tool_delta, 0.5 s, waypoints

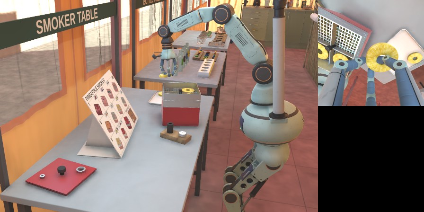R 76 555 1932, 12 99 -11, 6 11 99, 26, tips 0 -21 146, 19 11 146, -18 10 146. Base. Camera 785, 1 37 93, 100 -2 0

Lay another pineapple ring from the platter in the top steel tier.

R468399517505494519485t500505497i491495496m508496497 B500500500
